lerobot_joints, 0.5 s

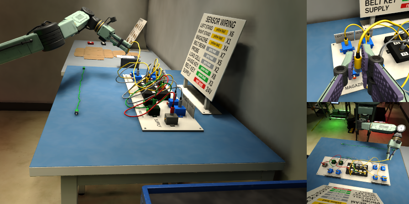R joints 11 112 -84 83 -128 94 83, 888 249 166, 83 -23 -51, -26 -96 0, 11. Torso joints 519. Base. Camera 715 -1257 397, 21 92 -32, 98 -19 9
{"j1.pos": 10.8, "j2.pos": 112.4, "j3.pos": -84.2, "j4.pos": 82.5, "j5.pos": -127.7, "j6.pos": 94.1, "j7.pos": 82.7, "grip.pos": 9, "t1.pos": 518.6, "forward.pos": 0.0, "left.pos": 0.0, "turn_left.pos": 0.0}

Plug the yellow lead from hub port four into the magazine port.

{"j1.pos": 19.9, "j2.pos": 106.4, "j3.pos": -95.4, "j4.pos": 96.9, "j5.pos": -154.6, "j6.pos": 75.0, "j7.pos": 94.3, "grip.pos": 0, "t1.pos": 520.1, "forward.pos": 0.2, "left.pos": -0.2, "turn_left.pos": 0.0}
